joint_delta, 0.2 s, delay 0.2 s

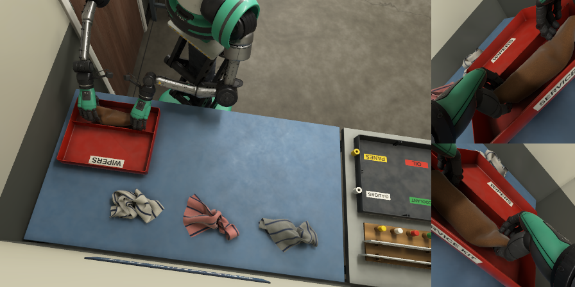R joints 60 40 -78 81 71 -34 -5, 566 -102 857, 8 7 -99, 71 70 11, 34, tips 15 23 125, 21 71 126, 4 71 126, -12 72 122, -27 74 110. L joints 23 19 -53 104 -14 -87 72, 459 56 846, 11 3 -99, -94 -32 -12, 34, tips 15 -22 124, 21 -71 125, 4 -71 125, -12 -71 122, -27 -74 109. Torso joints 329. Base. Camera 707 639 2083, -31 -19 -93, -67 74 7

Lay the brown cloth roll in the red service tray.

R502498501498502498498501t500500500i500501500m500500500r500501500l500500500 L501499501500502499498499t500500499i500500500m500500500r500496500l500500500 B500500500
